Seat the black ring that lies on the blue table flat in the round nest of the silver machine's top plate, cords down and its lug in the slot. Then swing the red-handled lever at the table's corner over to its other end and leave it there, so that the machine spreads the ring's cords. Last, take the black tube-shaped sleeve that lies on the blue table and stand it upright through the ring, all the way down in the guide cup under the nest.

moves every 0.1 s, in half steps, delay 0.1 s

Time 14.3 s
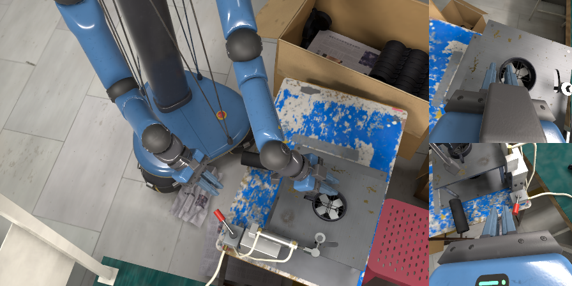C563 R477801361561571465450500413012e402791443 L552801364570571489477507403022e494756450

R537560479 L451462529541542493540
R523556483 L444474533553556491540
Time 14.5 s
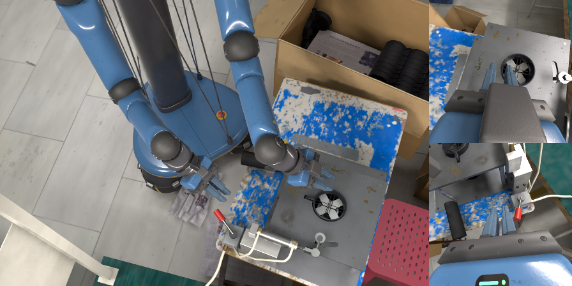C563 R481808358561571465450500413012e404791442 L548797367569571488465519408022e491761453

R508546485 L441488536563566489540
R491532486 L441496536569572488529
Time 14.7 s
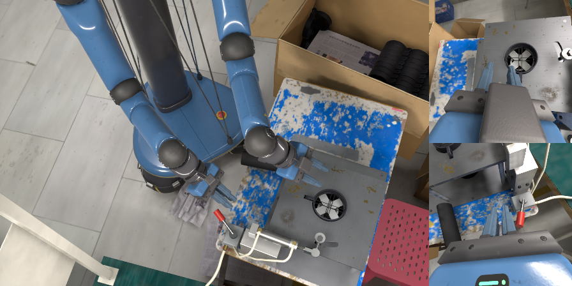C563 R483814356561571465450500413012e404790441 L541794371569571487447538425048e488767457

R478520486 L443502535572574488500
R469510481 L443504535572574488500
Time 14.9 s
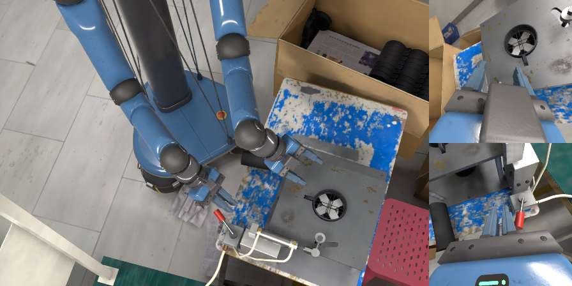C563 R482817355562571465450500413012e403791441 L535794375569571486432557454070e485771461

R460506473499500502500 L443504535570574487500
R460506467 L443506532570574487500
